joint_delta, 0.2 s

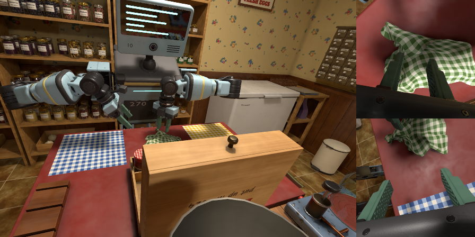R joints 117 61 -66 134 -68 70 -7, 373 -128 100, 0 61 -79, 99 -13 -10, 75. L joints 135 22 -88 120 -78 87 49, 381 30 50, 1 -5 -100, 75 66 -3, 36. Torso joints 310. Base. Camera 1062 -180 468, -83 34 -45, 33 94 11

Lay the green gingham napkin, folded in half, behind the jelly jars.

R494514504504506497493500 L500478487486501507537500
